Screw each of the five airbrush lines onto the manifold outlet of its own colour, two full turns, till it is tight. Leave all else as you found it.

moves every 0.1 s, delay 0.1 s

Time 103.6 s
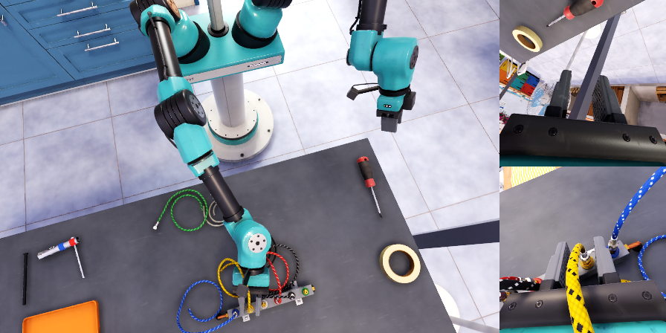C571 R497710220495536407400501505030 L596678338525585453556527578030

R500491522501505485500
R501493521502508477500
R501493519503511470500
R501494517503513467500
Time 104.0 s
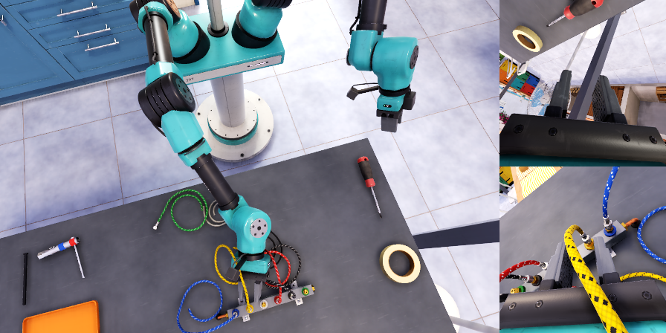C571 R497706230498540408410539519030 L596678338525585453556527578030

R501494517503514467500
R501494517503514467500
R501494517503514467500 L499500499500501500500
R500493518504514468500 L491500498501503499500
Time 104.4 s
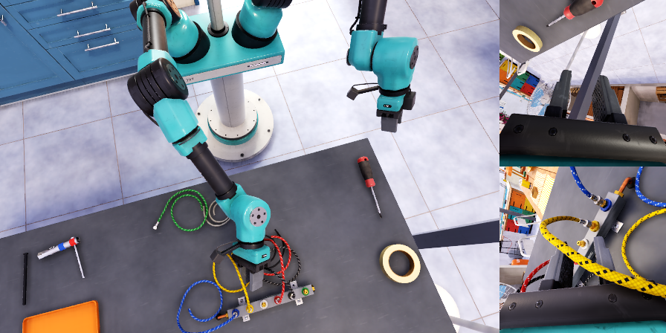C571 R497704236500544410441572535030 L596678338525585453556527578030

R500491520504513471500 L479500496502506499500
R498486527506510478500 L463499492503511499500
R496480536507506484500 L450499489504516498500
R490474543508503490500 L442498488504519498500
